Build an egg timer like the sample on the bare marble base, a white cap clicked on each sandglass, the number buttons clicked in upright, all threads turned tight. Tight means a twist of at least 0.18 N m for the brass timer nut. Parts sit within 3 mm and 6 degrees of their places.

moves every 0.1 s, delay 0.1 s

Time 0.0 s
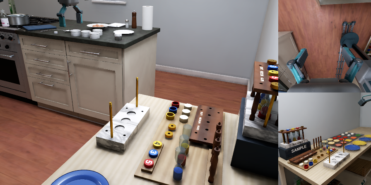C526 R427544503500600500459500409096e407495491

hold
B504500500
B515500500
B530500500
B544500500
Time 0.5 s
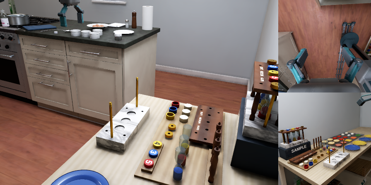C526 R429544502500600500459500409096e409495490

B553500500
B559500500
B561500500
B559500501
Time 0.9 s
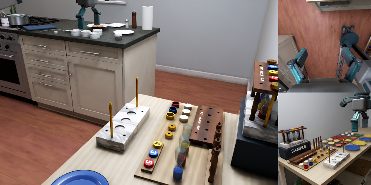C526 R451544492500600500459500409096e428495481

B552500501
B541500500
B528500500
B514500500
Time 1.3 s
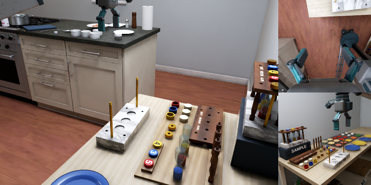C526 R471544483500600500459500409096e449495472

hold
hold
hold
hold
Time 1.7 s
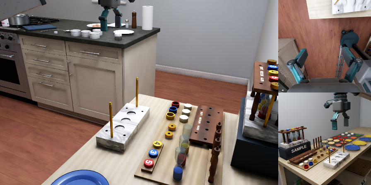C526 R472544483500600500459500409096e452495471

hold
hold
R505504499500501500500
R512510496500503500500
R524520492500507500500
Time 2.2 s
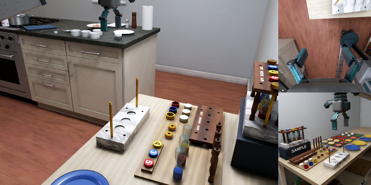C526 R472544483500600500459500409096e452496471

R535529488500511500487
R544538484500514500500
R550544480500515500472
R552547477500516500500
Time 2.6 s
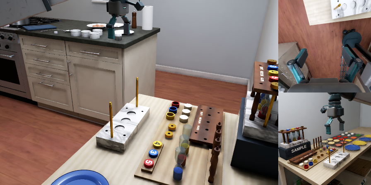C526 R482552480500600500450500413095e461502468

R552548474500517499468
R551549472500517499500
R549549470500517499487
R548549467500517500500
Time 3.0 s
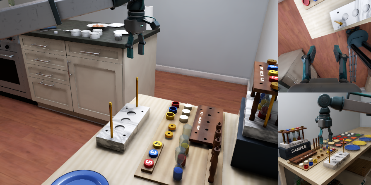C526 R498567472500600500436500424054e476515462

R547549465500517500500
R545549463500517500500
R543548461500517499500
R540549460500517499500
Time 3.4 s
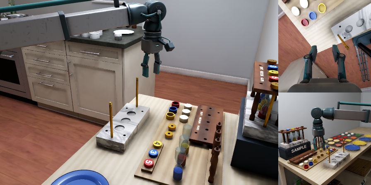C526 R514583462499600500422500437046e491529453

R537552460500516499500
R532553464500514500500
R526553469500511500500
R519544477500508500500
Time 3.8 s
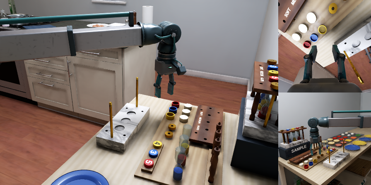C526 R526599450500600500412500452046e502543443

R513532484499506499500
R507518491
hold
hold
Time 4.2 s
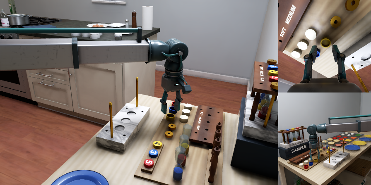C526 R531611444500600500409500459046e507554437

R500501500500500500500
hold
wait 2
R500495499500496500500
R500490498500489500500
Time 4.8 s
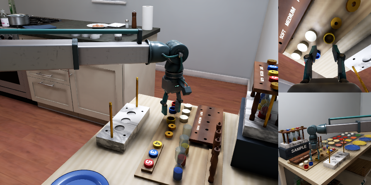C526 R531612443500600500409500459046e507554437

R500486497500475500500
R499485495500461500500
R499489494500450500500
R500494493500444500500
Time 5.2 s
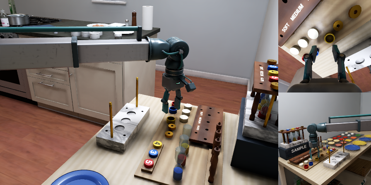C526 R531608442500600500420500441046e507551436

R500498493500441500500
R500499493500440500500
R499500493500440500500
R499500492500440500500
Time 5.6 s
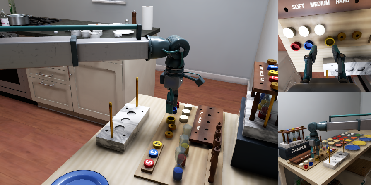C526 R531607440500600500470500405046e507550434

R499500492499439500500
R500501492499439500500
R500505493499441500500
R500510493500445500500
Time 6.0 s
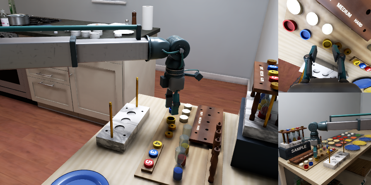C526 R531607438500600500535500406046e507550432

R500514495500457500500
R500515496500470500500
R500511498500483500500
hold
